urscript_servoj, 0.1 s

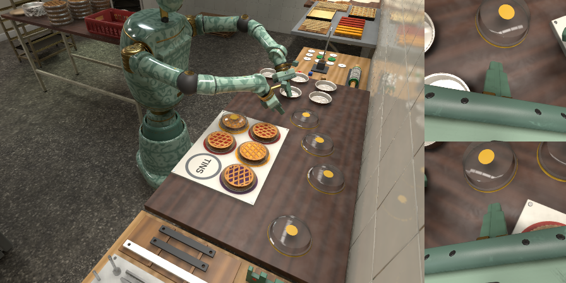R joints 100 16 -96 60 -110 51 -1, 740 -43 68, 53 38 -76, 58 -82 0, 0. L joints 109 24 -113 66 -89 40 -6, 736 120 68, 52 -37 -77, -58 -81 0, 0. Torso joints 244. Base. Camera 905 -1116 790, -33 68 -66, 90 44 0
servoj([1.7463, 0.2754, -1.6735, 1.0405, -1.9142, 0.8836, -0.0141]) # right
rq_move(255) # right
servoj([1.9081, 0.4246, -1.9774, 1.1457, -1.5478, 0.7058, -0.1074]) # left
rq_move(255) # left
set_torso([0.244])
set_base([0.000, 0.000, 0.0000])

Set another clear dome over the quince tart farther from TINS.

servoj([1.7450, 0.2768, -1.6742, 1.0425, -1.9176, 0.8800, -0.0098]) # right
servoj([1.9012, 0.4246, -1.9728, 1.1224, -1.5392, 0.7123, -0.1259]) # left
set_base([0.000, 0.000, 0.0001])
